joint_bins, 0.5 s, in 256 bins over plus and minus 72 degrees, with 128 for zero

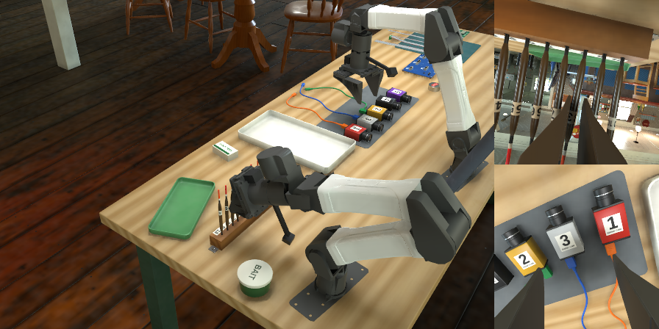R joints 0 27 72 83 90 4, 398 -295 119, -3 0 -100, 5 100 0, 75. L joints -9 -52 163 5 90 -1, 319 340 89, 89 13 -43, -15 99 1, 14. Camera -339 920 839, 59 -56 -58, -69 -72 -1

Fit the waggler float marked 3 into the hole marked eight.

128 128 128 128 128 128 255 128 113 121 148 128 128 46
